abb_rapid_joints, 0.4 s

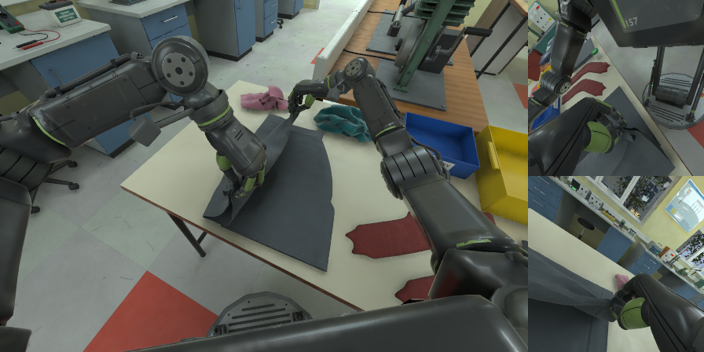R joints 63 23 -27 49 75 -69 -47, 686 -202 95, 15 24 -96, 64 72 27, 0, tips 18 50 119, 19 62 126, 4 54 123, -12 53 122, -28 54 109. L joints 87 24 -71 107 109 -87 -38, 344 10 179, 10 16 -98, 54 82 19, 0, tips 18 -49 121, 31 -57 125, 3 -56 124, -13 -52 122, -28 -54 109. Torso joints 335. Base. Head -8 52. Camera 98 -10 516, 61 -9 -79, -14 -99 0
T_ROB_R: MoveAbsJ [63.0,23.1,-26.8,48.6,74.9,-68.7,-46.9], vmax, fine, tool0;
T_ROB_R: g_MoveTo 0.0;
T_ROB_R: Set_thumb [17.7,50.4,119.4];
T_ROB_R: Set_index [18.8,61.9,126.1];
T_ROB_R: Set_middle [4.1,53.7,122.7];
T_ROB_R: Set_ring [-12.3,52.6,121.8];
T_ROB_R: Set_little [-27.6,54.5,109.4];
T_ROB_L: MoveAbsJ [86.7,24.0,-71.0,107.4,108.7,-87.3,-37.8], vmax, fine, tool0;
T_ROB_L: g_MoveTo 0.0;
T_ROB_L: Set_thumb [17.7,-48.7,120.6];
T_ROB_L: Set_index [30.6,-56.5,124.9];
T_ROB_L: Set_middle [3.2,-56.0,124.4];
T_ROB_L: Set_ring [-12.7,-51.9,122.0];
T_ROB_L: Set_little [-27.9,-53.8,109.2];
Set_torso [334.9];
Set_base [0.0,0.0,0.0];
Set_head [-7.9,51.9];

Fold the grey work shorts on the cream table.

T_ROB_R: MoveAbsJ [66.0,19.0,-27.7,42.6,73.5,-66.7,-48.1], vmax, fine, tool0;
T_ROB_R: Set_thumb [20.2,74.5,103.4];
T_ROB_R: Set_index [19.9,35.4,114.8];
T_ROB_R: Set_middle [4.8,48.6,120.0];
T_ROB_R: Set_ring [-12.3,52.5,121.8];
T_ROB_R: Set_little [-27.5,54.5,109.4];
T_ROB_L: MoveAbsJ [86.7,24.0,-71.0,107.5,108.8,-87.2,-37.8], vmax, fine, tool0;
T_ROB_L: Set_thumb [20.8,-76.5,103.1];
T_ROB_L: Set_index [20.0,-37.6,116.0];
T_ROB_L: Set_middle [4.6,-46.7,120.0];
T_ROB_L: Set_ring [-12.6,-52.1,121.6];
T_ROB_L: Set_little [-27.9,-54.5,109.2];
Set_base [-14.9,-22.7,0.0];
